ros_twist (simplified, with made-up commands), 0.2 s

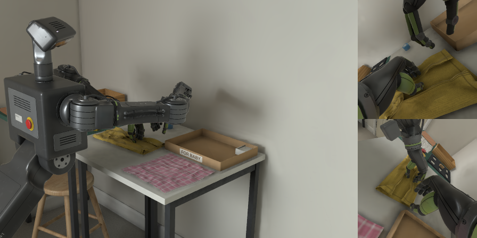R 541 -32 84, -2 3 -100, -11 99 3, 36, tips 15 22 125, 21 73 126, 4 73 125, -12 73 122, -28 75 110. L 502 76 19, 16 -5 -99, -98 -10 -16, 22, tips 15 -29 124, 21 -66 126, 4 -66 125, -12 -68 122, -28 -69 109. Base. Camera -737 -1421 753, 67 67 -31, 71 -71 2

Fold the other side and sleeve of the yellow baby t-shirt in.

right_twist: {linear: {x: 0.000, y: 0.000, z: 0.000}, angular: {x: 0.00, y: 0.00, z: 0.00}}
right_gripper: {position: 0.036}
right_thumb: {thumb_x: 0.000, thumb_y: 0.000, thumb_z: 0.000}
right_index: {index_x: 0.000, index_y: 0.000, index_z: 0.000}
right_middle: {middle_x: 0.000, middle_y: 0.000, middle_z: 0.000}
right_ring: {ring_x: 0.000, ring_y: 0.000, ring_z: 0.000}
right_little: {little_x: 0.000, little_y: 0.000, little_z: 0.000}
left_twist: {linear: {x: 0.000, y: 0.000, z: 0.000}, angular: {x: 0.00, y: 0.00, z: 0.00}}
left_gripper: {position: 0.028}
left_thumb: {thumb_x: 0.000, thumb_y: 0.000, thumb_z: 0.000}
left_index: {index_x: 0.000, index_y: -0.009, index_z: 0.000}
left_middle: {middle_x: 0.000, middle_y: -0.005, middle_z: 0.000}
left_ring: {ring_x: 0.000, ring_y: -0.006, ring_z: 0.000}
left_little: {little_x: 0.005, little_y: -0.009, little_z: 0.001}
cmd_vel: {linear: {x: 0.000, y: 0.000}, angular: {z: 0.00}}
